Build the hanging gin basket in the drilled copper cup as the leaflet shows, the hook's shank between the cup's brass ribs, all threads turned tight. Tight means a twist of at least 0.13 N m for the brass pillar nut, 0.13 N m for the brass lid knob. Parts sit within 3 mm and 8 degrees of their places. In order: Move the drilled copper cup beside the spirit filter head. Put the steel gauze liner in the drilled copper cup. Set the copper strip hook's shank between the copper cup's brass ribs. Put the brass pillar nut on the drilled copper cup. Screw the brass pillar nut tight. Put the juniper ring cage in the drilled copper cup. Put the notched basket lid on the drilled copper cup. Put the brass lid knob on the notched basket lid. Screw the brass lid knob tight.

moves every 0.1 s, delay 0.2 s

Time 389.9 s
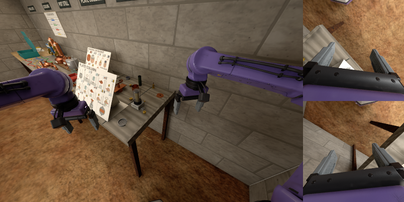C539 R542581330500600500402500482094e608533279 L431590311500600500402500482094e387533240 E491539

hold
R500498500 L500498500
R500494500e500495500 L500494500e500495500
R500488500e500488500 L500488500e500488500
R500481500e500481500 L500481500e500481500
R500475500e500475500 L500475500e500475500
R500469500e499471499 L500469500e501471499
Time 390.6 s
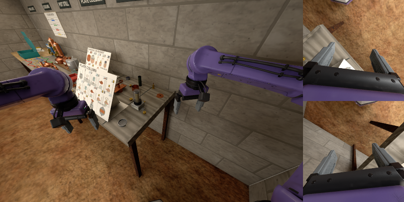C539 R542580330500600500402500483094e608534279 L431590311500600500402500482094e387533240 E491539

R500465500e499469499 L500465500e501469499
R500466500e499469499 L500466500e501469499
R500468499e500470499 L500468499e500470500
R500470499e500470500 L500470500e500470500
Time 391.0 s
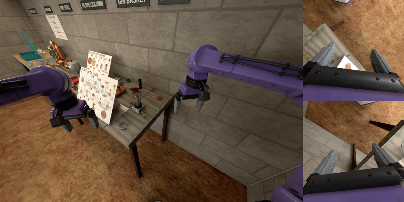C539 R542579330500600500402500483094e608534279 L431589311500600500402500482094e388533239 E491539

R500470500e500470500 L500470500e500470500
R500470500e500470500 L500470500e500470500
R500471500e500470500 L500471500e500470500
R500470500e500470500 L500470500e500470500
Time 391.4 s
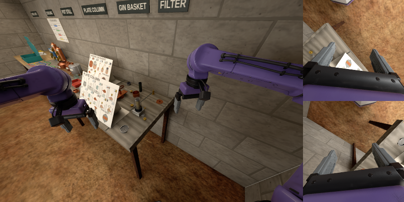C539 R542579330500600500402500483094e608534278 L431588311500600500402500482094e388533239 E491539

R500470500e500470500 L500470500e500470500
R500471500e500470500 L500471500e500470500
R500471500e500470500 L500471500e500470500
R500471500e500470500 L500471500e500470500
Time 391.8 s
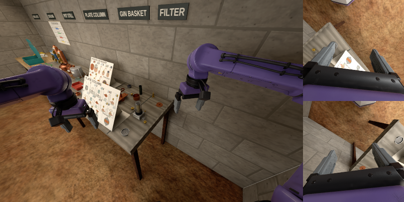C539 R542579330500600500402500482094e607534278 L431588311500600500402500482094e388533239 E491539

R500469500e500470500 L500470499e500470500
R500469500e500470500 L500469499e500470500
R500470500e500470500 L500470499e500470500
R500471500e500470500 L500470500e500470500
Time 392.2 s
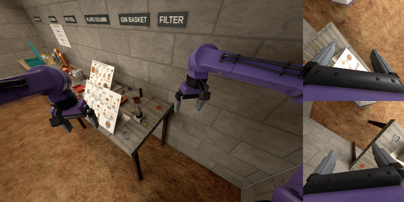C539 R542579330500600500402500482094e607534278 L431588311500600500402500482094e388533239 E491539

R500471500e500470500 L500471500e500470500
R500472500e501471500 L500473500e499471501
R500476500e502473501 L500477500e498473501
R500483499e502480501 L500483500e498479501
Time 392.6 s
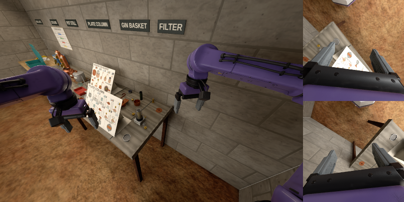C539 R542579330500600500402500483094e607534278 L431588311500600500402500482094e388533239 E491539

R500490500
L500495500
R500498500
hold
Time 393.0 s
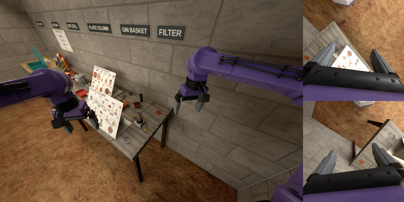C539 R542581330500600500402500482094e608533279 L431590311500600500402500482094e387533240 E491539

hold
L500498500
R500494500e500495500 L500494500e500495500
R500486500e500486500 L500486500e500487500
R500476500e499477500 L500476500e500478500
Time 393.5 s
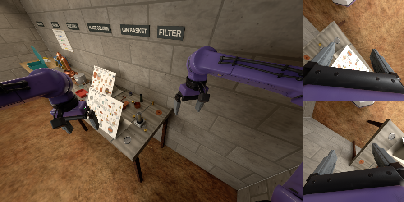C539 R542581330500600500402500483094e608533279 L431590311500600500402500482094e387533240 E491539

R500468500e499471499 L500468500e501471499
R500466499e499469499 L500466499e501469499
R500467500e499469499 L500467500e501469499
R500472500e500471500 L500473500e500471500
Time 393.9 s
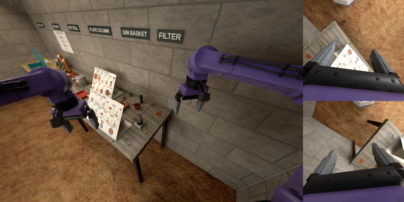C539 R542580330500600500402500483094e608534279 L431589311500600500402500482094e387534239 E491539

Re501478501 L500482500e499478501
R500491500
R500497500
hold
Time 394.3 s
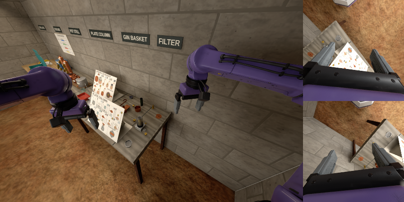C539 R542580330500600500402500482094e608533279 L431589311500600500402500482094e388533240 E491539

hold
hold
B500500503
B500500511
B500500521
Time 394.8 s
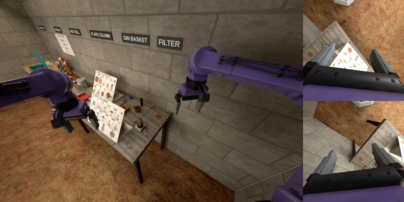C539 R542581330500600500402500482094e608533279 L431590311500600500402500482094e387533240 E491539

B500500531
R498499500 B500500540
L498500499 B500500549
B500500557
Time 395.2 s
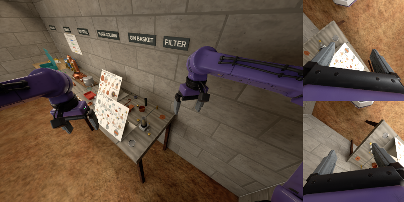C539 R542581330500600500402500482094e608533277 L431590311500600500402500482094e387533241 E491539

R499500500 B500500565
B500500571
B500500577
B500500581
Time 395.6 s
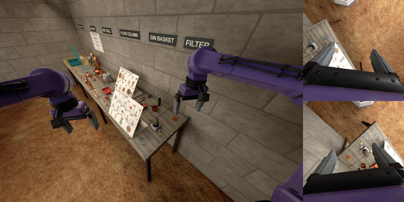C539 R542581330500600500402500482094e609533276 L431590311500600500402500482094e388533242 E491539

R499499499 L499500499 B500500585
R499499499 B500500588
B500500590
B500500590
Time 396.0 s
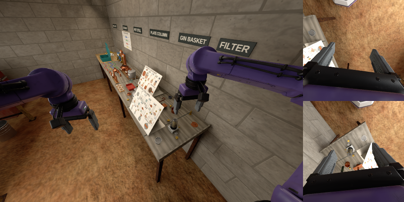C539 R542581330500600500402500482094e609533276 L431590311500600500402500482094e388533243 E491539

B500500589
R500500500 B500500588
B500500585
B500500581
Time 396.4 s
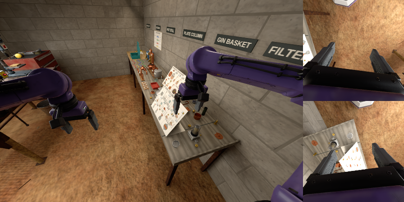C539 R542581330500600500402500483094e609533276 L430590311500600500402500482094e388533243 E491539

B500500575
B500500570
L501499500 B500500563
B500500556
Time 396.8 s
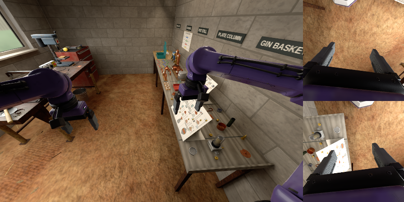C539 R542581331500600500402500482094e609533276 L430590311500600500402500482094e388533242 E491539

R501500499 B500500547
B500500538
R502500499 B500500529
L502500501 B500500519
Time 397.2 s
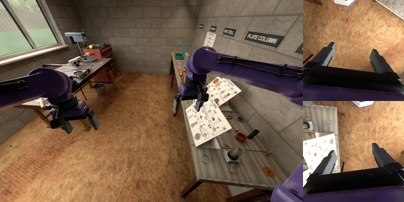C539 R542581330500600500402500482094e608533279 L431590311500600500402500482094e387533239 E491539

B500500509
R502500500 B504500504
B513500506
B526500512
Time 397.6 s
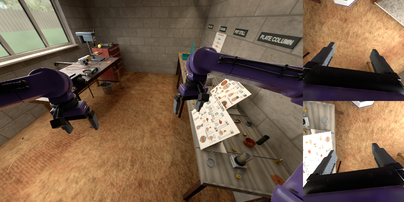C539 R542581330500600500402500483094e608533279 L431590311500600500402500482094e388533240 E491539

R499501504 B538501518
B548501523
B557501527
B564502529
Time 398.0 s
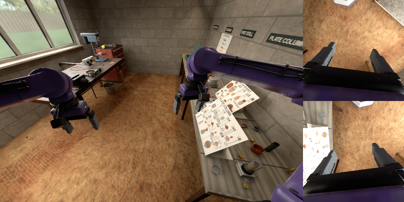C539 R542580331500600501402500482094e608533276 L431590312500600500402500482094e387533240 E490539

R499500500 B569502533
L499500500 B571502534
R498500501 B572502533
B571502535
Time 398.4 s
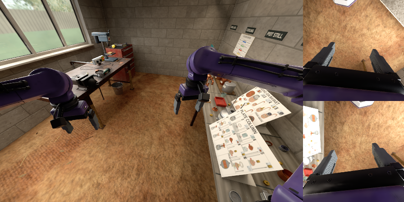C539 R542581330500600500402500482094e609533274 L431590311500600500402500482094e388533238 E491539

B568502533
B563502530
B555502526
B545501521
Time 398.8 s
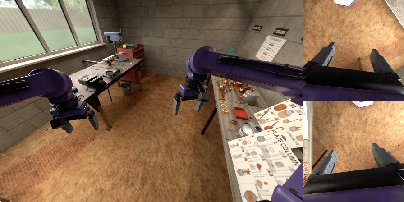C539 R542581330500600500402500482094e609533274 L431590311500600500402500482094e388533237 E491539

B534501515
R502498496 L502498496 B523500509
B511500505
R502499496 B504500499
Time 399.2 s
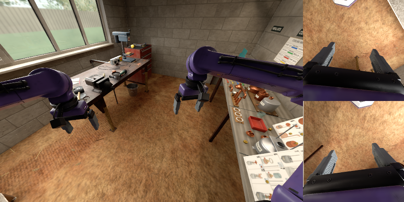C539 R542581330500600500402500483094e608533276 L431590311500600500402500482094e388532238 E491539

B502500495
B505500489
B508500484
B511500479
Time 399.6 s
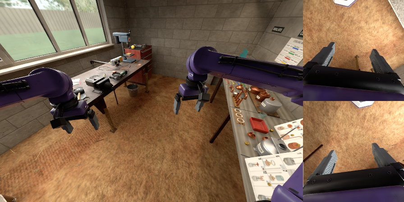C539 R542580331500600500402500482094e607533280 L431590311500600500402500482094e387533240 E491539

L500501504 B514500474
R501500501 B517500468
B519500464
L501500500 B521499459
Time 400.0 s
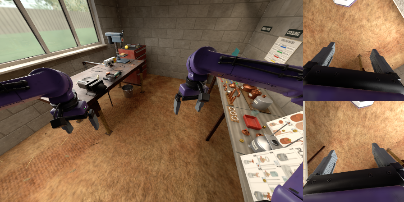C539 R542581330500600500402500483094e608533279 L431590311500600500402500482094e388532237 E491539

R501500500 B524499455
B527499450
B529499447
L501500501 B531499442
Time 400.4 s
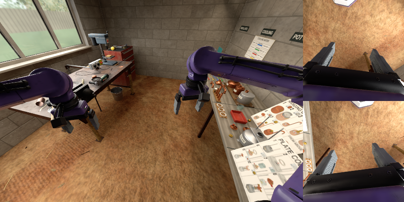C539 R542580330500600500402500482094e607533279 L431590312500600500402500482094e387532237 E491539

R501500500 B533498438
B535498434
B536498430
B538497428
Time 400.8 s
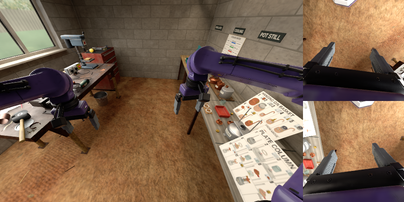C539 R542581330500600500402500483094e607533279 L431590312500600500402500482094e388532235 E491539

B540497423
R501500500 B543497421
L501500501 B544497420
L501500501 B545496416
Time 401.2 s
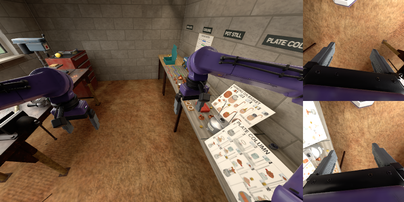C539 R542580330500600500402500483094e607533279 L431590312500600500402500482094e388532235 E491539

B546496413
R502500499 B547496412
B548496412
B549495409
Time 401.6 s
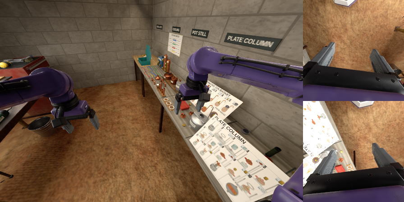C539 R543581330500600500402500483094e607533279 L431590312500600500402500482094e388532234 E491539

R501500500 B550495408
B550495408
B551495408
B551495407
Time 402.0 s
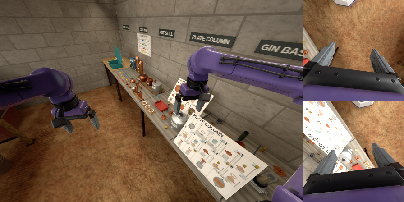C539 R543581330500600500402500483094e607533279 L431590312500600500402500482094e388532234 E491539

B551495406
B551495407
B551495406
B551495407
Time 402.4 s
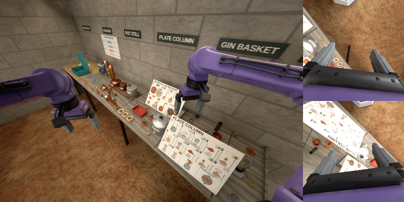C539 R543581330500600500402500483094e607533279 L431590312500600500402500482094e388532233 E491539

B550495407
B550495409
B549495410
B548495412
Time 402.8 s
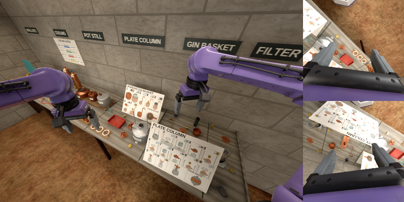C539 R543581330500600500402500483094e607533279 L431590312500600500402500482094e388532233 E491539

B547495414
B546495416
B544496419
B543496422
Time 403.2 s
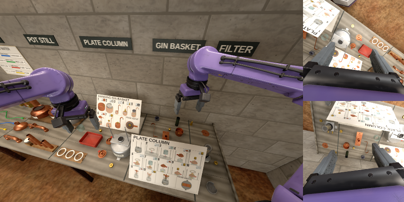C539 R543581330500600500402500483094e607533279 L431590312500600500402500482094e388532234 E491539

B542496426
B540496428
B538497432
B536497436
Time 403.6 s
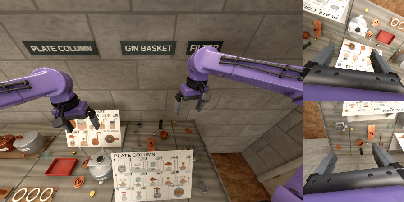C539 R543581330500600500402500483094e607533279 L431590312500600500402500482094e388532235 E491539

B535497440
B533497444
B531498449
R499500500 B528498453
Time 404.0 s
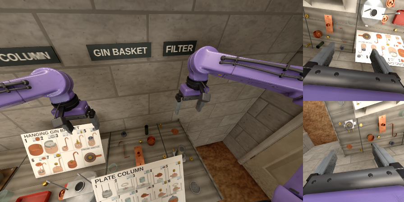C539 R543581330500600500402500483094e607533279 L431590312500600500402500482094e388532236 E491539

B526498457
B524499461
L500499498 B521499466
L499500499 B519499469
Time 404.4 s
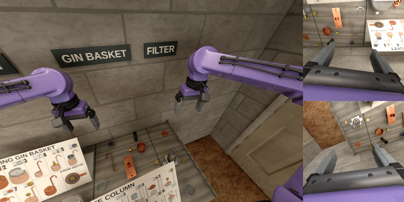C539 R542581330500600500402500483094e607533278 L431590312500600500402500482094e388532237 E491539

B516499471
B514499477
B511499481
B509499484
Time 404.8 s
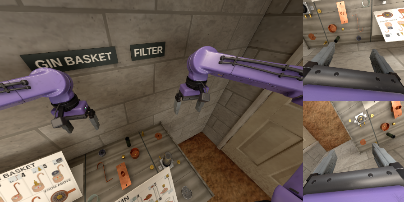C539 R542581330500600500402500482094e608533278 L431590311500600500402500482094e388532238 E491539

R499499499 L499499498 B506499488
B504499493
hold
hold
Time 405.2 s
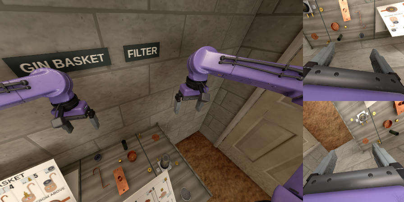C539 R542581330500600500402500482094e608533278 L431590311500600500402500482094e388532239 E491539

hold
L500500500
hold
hold
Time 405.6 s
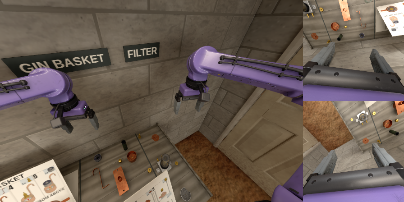C539 R542581330500600500402500483094e608533279 L431590311500600500402500482094e388532240 E491539

hold
hold
hold
B500500500 E501506
E507526
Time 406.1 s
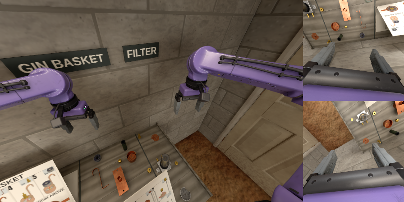C539 R542581330500600500402500482094e608533278 L431590311500600500402500482094e387532240 E491539

E515557
E523585
E526596
E523584
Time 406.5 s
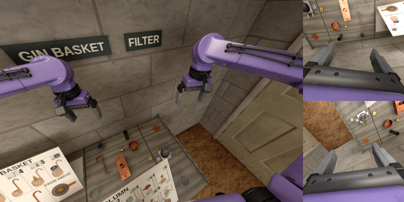C546 R545578330500600500401500486094e609530277 L433587315500600500401500485094e388530245 E492546

E515555
hold
hold
hold
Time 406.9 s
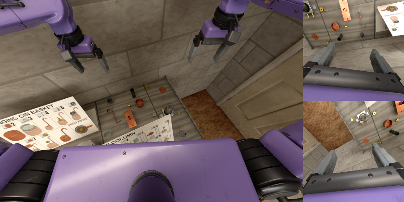C564 R554571332500600500400500494094e613524272 L442581326500600500400500494094e390523260 E497564

hold
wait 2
R495498500500499500494
R489499501500497500500
R476512501500494500500
